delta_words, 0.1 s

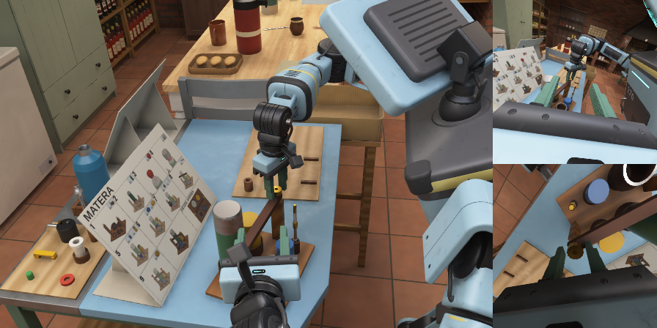R 21 729 932, 0 100 2, -68 1 -73, 37. L -14 525 553, 5 7 100, 100 -5 -5, 57. Base. Camera 909, -4 57 82, 100 8 0

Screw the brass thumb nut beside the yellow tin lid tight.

R right 0 ccw 25 L right 0
